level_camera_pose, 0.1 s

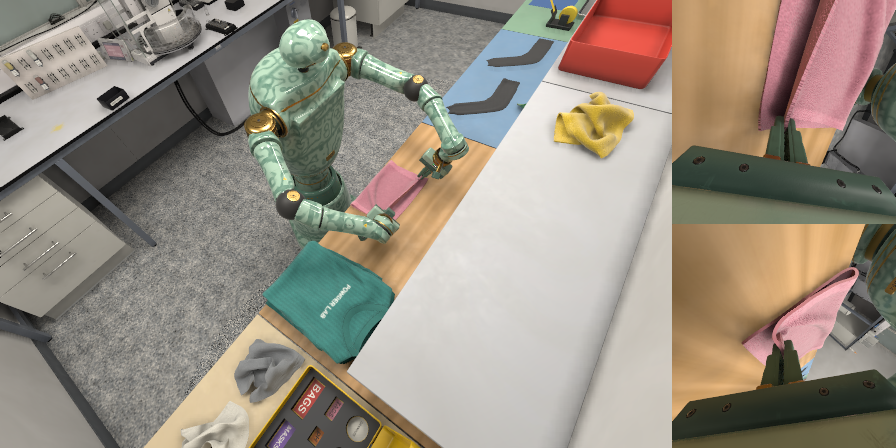R 57 1018 720, 12 65 75, -71 -47 52, 3. L 217 1023 898, -43 88 21, -71 -47 53, 3. Base. Camera 1054, -10 82 56, 99 12 0
R514754430512565575429453552003 L554756475457588521429453553003 B500500500

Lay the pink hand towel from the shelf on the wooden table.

R514754430512565575429453552000 L555756475457588521429453553000
